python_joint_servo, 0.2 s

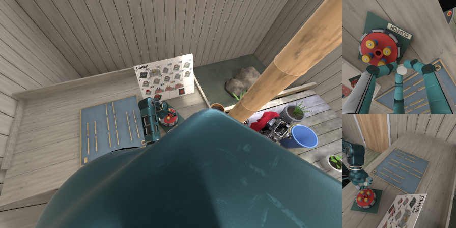R joints 41 11 95 -35 -87 -120, 334 -302 124, 0 0 -100, 26 97 0, 21, tips 0 -12 153, 19 11 153, -19 11 153. Torso joints 830. Base. Head -53 63. Camera 68 -50 885, 28 -36 -89, -79 -61 0
arm.servo_j([0.711, 0.190, 1.660, -0.619, -1.519, -2.091])
arm.gripper.move(0.021)
arm.move_thumb(0.000, -0.012, 0.153)
arm.move_index(0.019, 0.011, 0.153)
arm.move_middle(-0.019, 0.011, 0.153)
torso.move(0.830)
base.move(0.000, 0.000, 0.000)
head.move(-0.918, 1.097)

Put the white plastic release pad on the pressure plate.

arm.servo_j([0.817, 0.267, 1.550, -0.567, -1.398, -2.196])
arm.gripper.move(0.006)
arm.move_thumb(0.000, -0.012, 0.152)
arm.move_index(0.011, 0.006, 0.150)
arm.move_middle(-0.011, 0.006, 0.150)
head.move(-0.916, 1.097)
